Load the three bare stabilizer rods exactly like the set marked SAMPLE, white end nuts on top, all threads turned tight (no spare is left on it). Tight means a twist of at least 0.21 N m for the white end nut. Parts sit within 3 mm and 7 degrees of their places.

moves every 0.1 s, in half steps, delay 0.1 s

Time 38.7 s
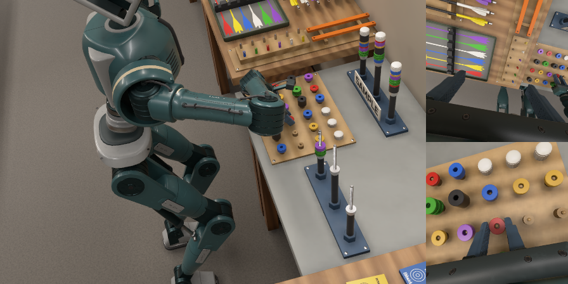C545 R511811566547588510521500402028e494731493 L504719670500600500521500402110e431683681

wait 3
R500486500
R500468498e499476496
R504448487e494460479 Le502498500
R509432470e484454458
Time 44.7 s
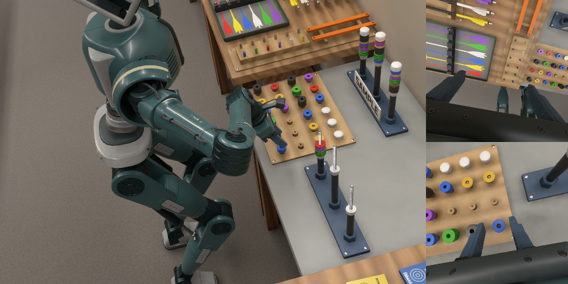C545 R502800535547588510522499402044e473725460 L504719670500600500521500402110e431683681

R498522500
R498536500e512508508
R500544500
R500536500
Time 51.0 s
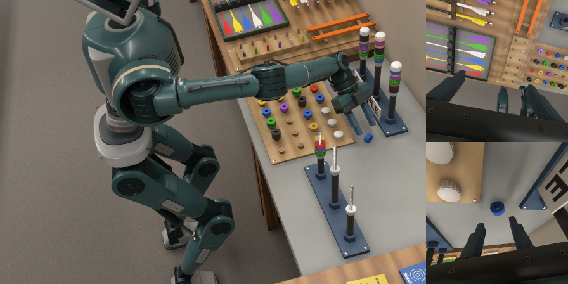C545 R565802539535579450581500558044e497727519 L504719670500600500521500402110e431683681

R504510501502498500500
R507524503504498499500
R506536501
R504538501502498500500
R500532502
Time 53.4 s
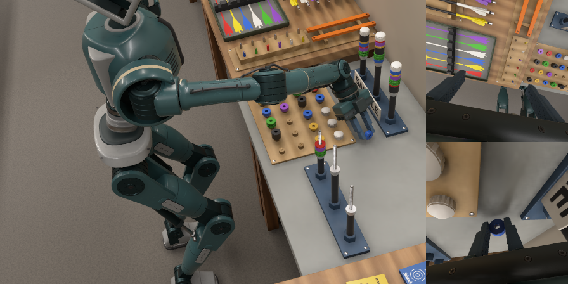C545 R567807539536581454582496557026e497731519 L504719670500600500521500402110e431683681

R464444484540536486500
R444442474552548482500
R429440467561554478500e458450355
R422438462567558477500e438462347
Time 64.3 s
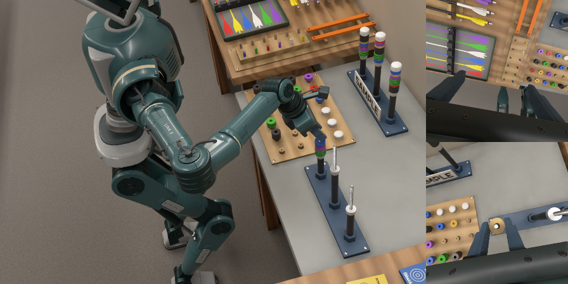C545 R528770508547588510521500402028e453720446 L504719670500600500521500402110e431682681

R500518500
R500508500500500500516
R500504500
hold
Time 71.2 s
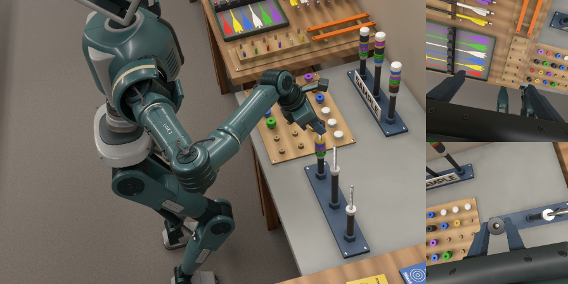C545 R528764508547588510521500402028e453719446 L504719670500600500521500402110e431683681

R500532500
R500546500
R500536500
R500514500500500500516
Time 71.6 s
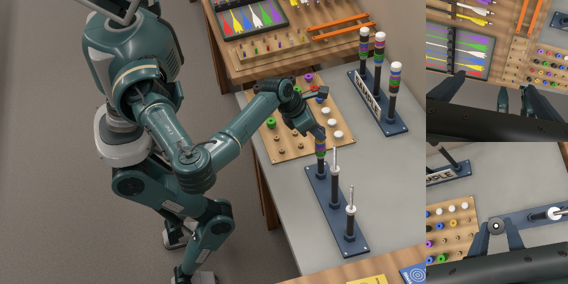C545 R528771508547588510521500402028e453721446 L504719670500600500521500402110e431683681

hold
hold
hold
hold
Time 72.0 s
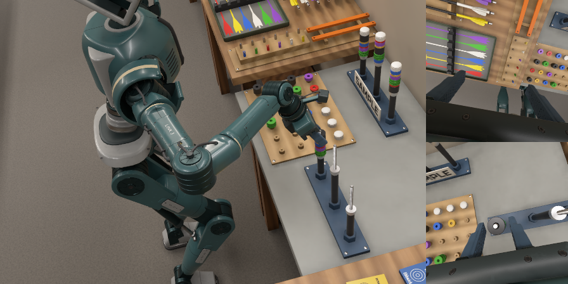C545 R528772508547588510521500402044e453721446 L504719670500600500521500402110e431682681

hold
R485498497
R469496496
R450496503
R439504520
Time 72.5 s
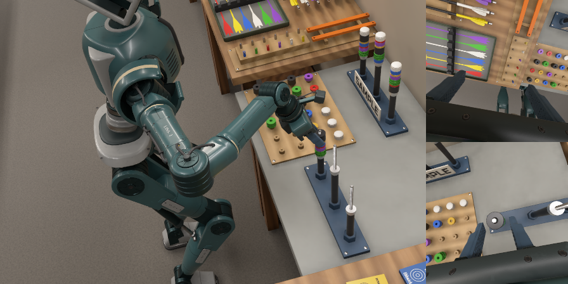C545 R525772508546588510521500402044e450722445 L504719670500600500521500402110e431683681

R445522551
R456540582e556472528
R477552604
R498554610
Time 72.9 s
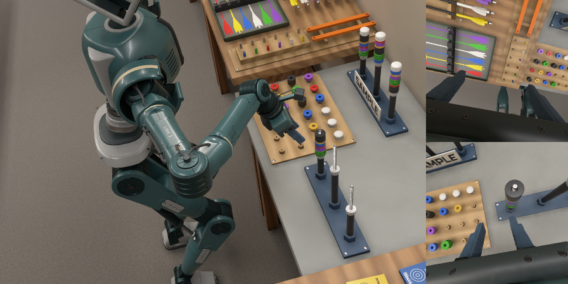C545 R513776518547588510521500402044e453721446 L504719670500600500521500402110e431683681

R515556613502500502500
R530552614
R538548613e598502618
R540548613e582510619
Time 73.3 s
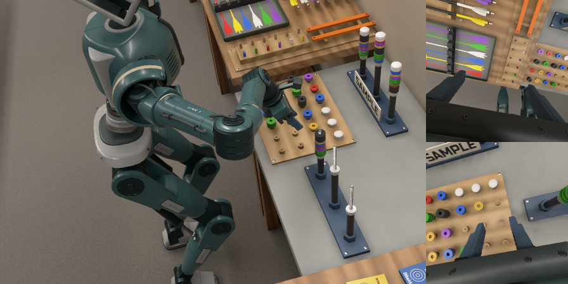C545 R515786539547588510521500402044e478716466 L504719670500600501521500402110e431683681

R538544603e561522607
R533540587e542526592
R524528563
R516516540
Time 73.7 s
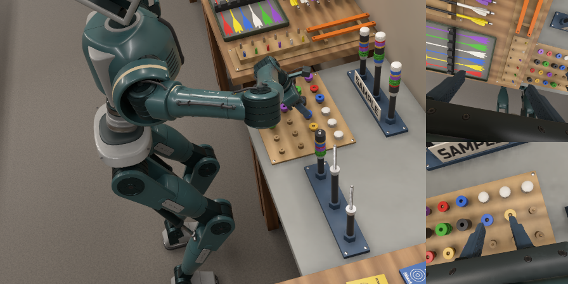C545 R524798564547588510521499402044e493720490 L504719670500600500521500402110e431683681

R510504519
hold
hold
hold
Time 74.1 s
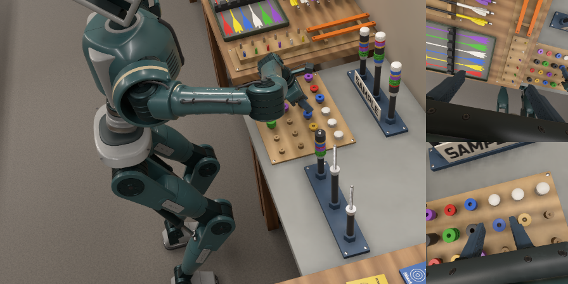C545 R526800569547588510521500402044e494722495 L504719670500600500521500402110e432683681

hold
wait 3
R502510500
R502524500
R500538500500500502500
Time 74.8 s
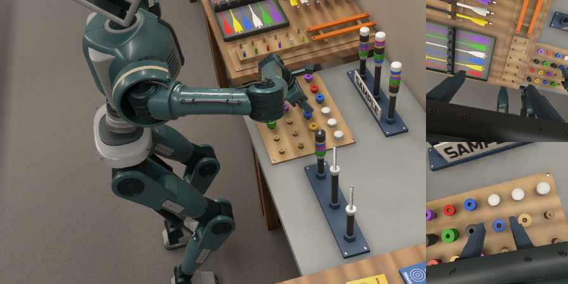C545 R526801569547588510521500402044e494722495 L504719670500600500521500402110e432683681

R500544500
R500534500
R500522500
hold
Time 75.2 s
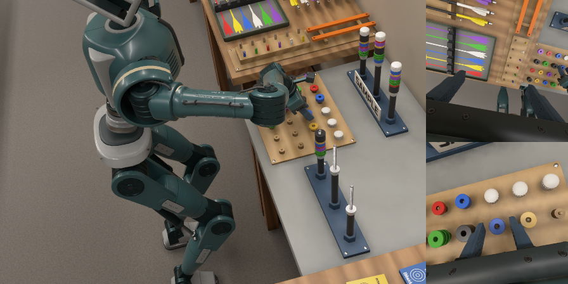C545 R526809569547588510521500402044e495727496 L504719670500600500521500402110e431683681

R500504498
hold
R500500500500500500472
hold
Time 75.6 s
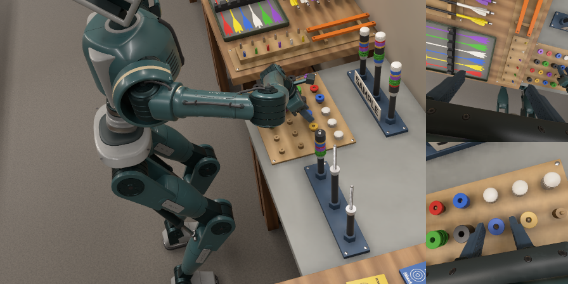C545 R526810569547588510521500402044e495728496 L504719670500600500521500402110e431683681

hold
hold
hold
hold
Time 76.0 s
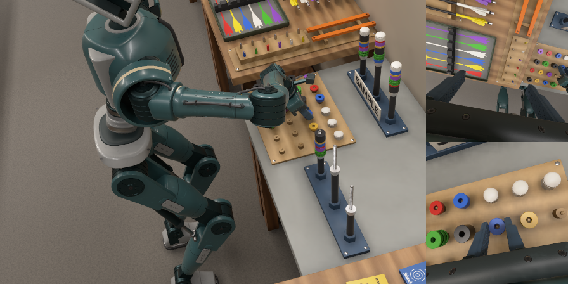C545 R526810569547588510521500402028e495728496 L504719670500600500521500402110e431683681

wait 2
R500484500
R499466496e498476490
R501446484e492460479 Le498496502
R502432467
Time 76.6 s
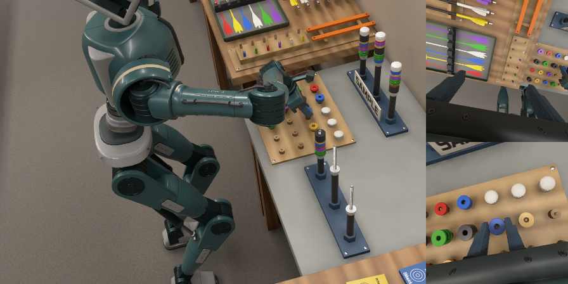C545 R526805568547588510521500402028e495726495 L504719670500600500521500402110e431682681

R501424439
R502416414
R503416400e440458399
R503414398498500498500e430464401
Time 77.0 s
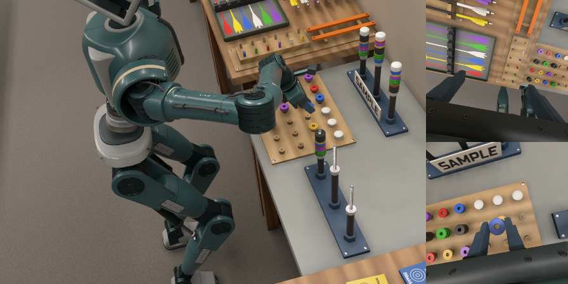C545 R526788554546588510521501402028e488716481 L504719670500600500521500402110e431683681

R503414398e423478407
R503414398e416488410
R505414395
R505414395
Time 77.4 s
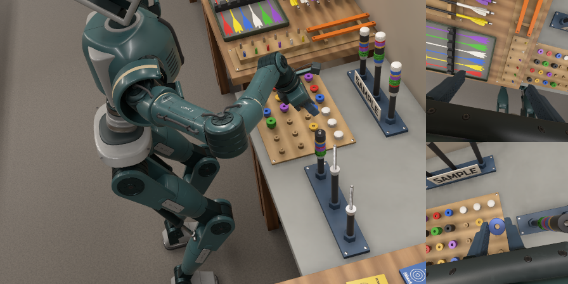C545 R527771534547588510521500402028e472711461 L504719670500600500521500402110e431683681

R505418395
R504424391
R504438381
R505456375
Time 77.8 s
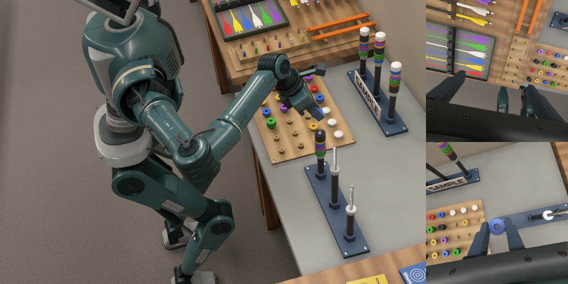C545 R527752509547588511521500402028e455715448 L504719670500600500521500402110e431683681

R504478379
R503492389
R503500418498500498500
R501502451
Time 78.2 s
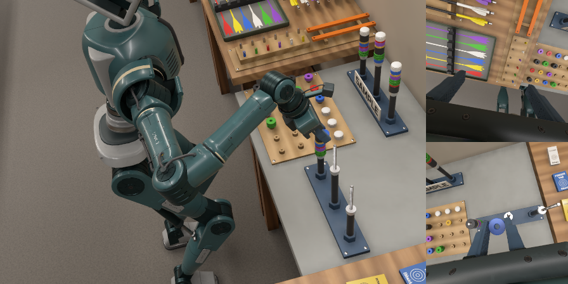C545 R528748484546588511521501402028e443724442 L504719670500600500521500402110e431683681

R502502477
hold
hold
hold
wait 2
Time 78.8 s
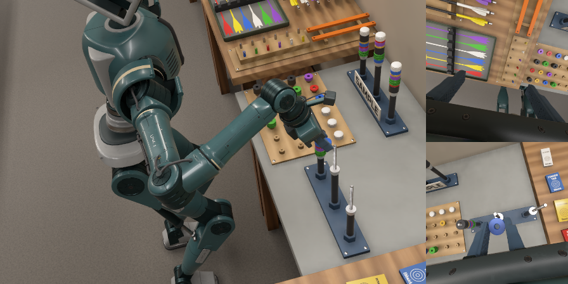C545 R528748480547588510522500402028e440726441 L504719670500600500521500402110e431683681

R498498502
hold
hold
R500500500
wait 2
R504502501
R513504502
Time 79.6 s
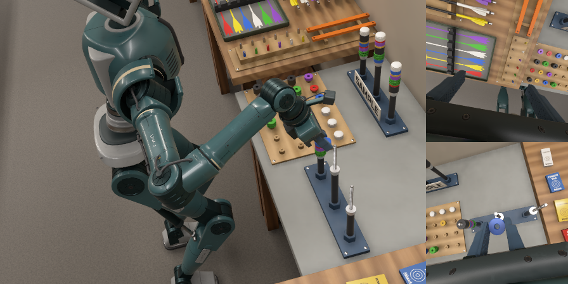C545 R528748480547588510522500402028e440726441 L504719670500600500521500402110e431683681

R521504504
R526504507
R522506506
R515504503
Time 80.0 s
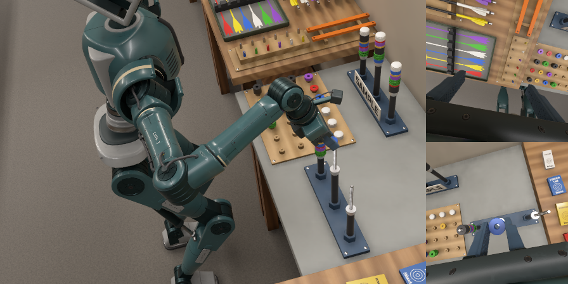C545 R532749481547588510522500402028e443724442 L504719670500600500521500402110e431683681

R508504500
R502506500
R500510500
R500516500
